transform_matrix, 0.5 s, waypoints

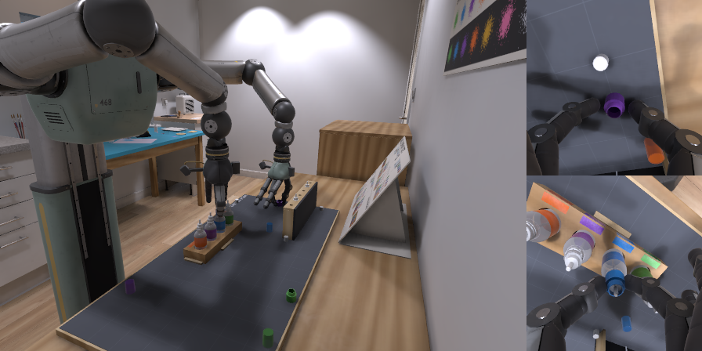R 418 27 109, -1 4 -100, -60 80 4, 13, tips 0 -15 144, 23 78 145, 0 16 146, -23 78 145. L 489 331 36, 0 -4 -100, 34 94 -4, 28, tips 0 24 145, 23 -101 131, 0 -22 147, -23 -102 129. Base. Camera 815 -634 440, -36 89 -29, 92 38 2
right matrix: -0.801 -0.598 -0.013 0.418 -0.598 0.800 0.040 0.027 -0.014 0.040 -0.999 0.109; gripper: 0.013; thumb: 0.000 -0.015 0.144; index: 0.023 0.078 0.145; middle: 0.000 0.016 0.146; ring: -0.023 0.078 0.145
left matrix: -0.941 0.339 -0.005 0.489 0.339 0.940 -0.041 0.331 -0.009 -0.040 -0.999 0.036; gripper: 0.028; thumb: 0.000 0.024 0.145; index: 0.023 -0.101 0.131; middle: 0.000 -0.022 0.147; ring: -0.023 -0.102 0.129
base: 0.000 0.000 0.000

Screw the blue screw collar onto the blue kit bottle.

right matrix: 0.153 -0.987 -0.037 0.418 -0.988 -0.154 0.013 0.028 -0.019 0.034 -0.999 0.108; gripper: 0.000; thumb: 0.000 0.013 0.128; middle: 0.000 -0.027 0.117
left matrix: -0.941 0.339 -0.005 0.489 0.339 0.940 -0.041 0.330 -0.009 -0.040 -0.999 0.036; index: 0.023 -0.104 0.128
